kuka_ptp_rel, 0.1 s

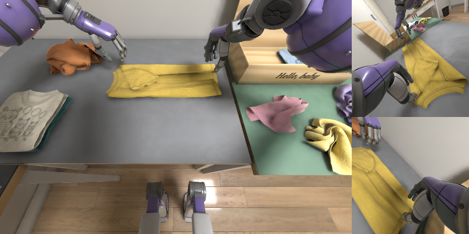R joints 109 51 -65 118 -120 78 -136, 541 -127 93, 0 0 -100, 94 35 0, 41, tips 15 19 124, 21 75 126, 4 75 125, -12 75 122. L joints 117 47 -75 67 115 -81 -66, 600 233 69, 0 0 -100, -11 99 0, 28, tips 15 -25 125, 21 -68 125, 4 -69 125, -12 -69 121. Torso joints 278. Base. Head 0 62. Camera 189 0 360, 47 0 -88, 0 -100 0

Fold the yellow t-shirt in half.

L: PTP_REL {A1 -0.21, A2 -1.24, A3 0.22, A4 -2.40, A5 0.28, A6 -0.86, A7 -2.73}
L: GRIP(28.1)
